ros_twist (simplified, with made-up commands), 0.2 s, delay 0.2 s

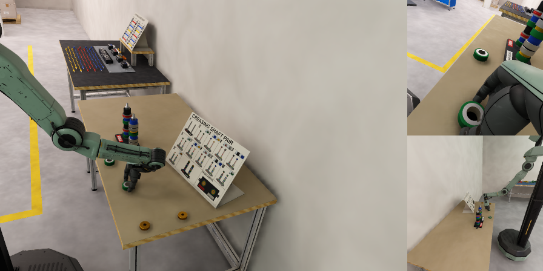R 500 107 21, -29 -8 -95, -25 97 0, 29, tips 19 22 149, 20 88 150, 8 52 89, -13 48 79. Base. Camera 499 -971 947, 25 82 -51, 97 -22 13

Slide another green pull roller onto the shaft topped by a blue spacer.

twist: {linear: {x: 0.000, y: 0.001, z: 0.035}, angular: {x: 0.00, y: 0.00, z: 0.00}}
gripper: {position: 0.011}
thumb: {thumb_x: 0.003, thumb_y: 0.024, thumb_z: -0.006}
index: {index_x: 0.002, index_y: -0.016, index_z: -0.005}
middle: {middle_x: 0.000, middle_y: 0.000, middle_z: -0.012}
ring: {ring_x: 0.000, ring_y: 0.000, ring_z: -0.009}
cmd_vel: {linear: {x: 0.000, y: 0.000}, angular: {z: 0.00}}
